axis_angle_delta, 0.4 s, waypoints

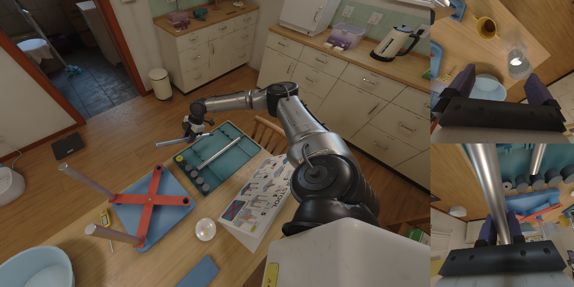R 492 -465 169, 22 44 -87, -89 45 0, 24. L 360 330 310, 0 0 -100, 0 100 0, 94. Base. Camera 188 -67 808, 22 -54 -81, -92 -38 0

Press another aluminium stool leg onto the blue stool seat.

right position: 4.8 7.7 7.8; rotation: 0.90 -0.43 0.00 26.0; gripper: 1.4
left position: 0.0 0.0 0.0
base: 0.0 0.0 0.0
